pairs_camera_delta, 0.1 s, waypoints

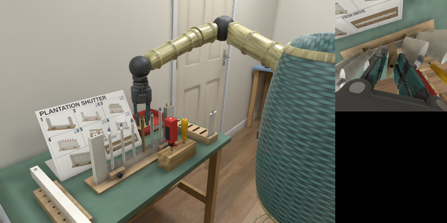R -110 36 997, -1 92 39, 98 -8 20, 26. Base. Camera 623, 0 -92 -39

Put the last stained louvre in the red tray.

position x=+0 y=-1 z=+0 rotation rx=+0.0 ry=-0.5 rz=-0.2 grip=-26 | base forward=+0 left=+0 turn_left=+0.0
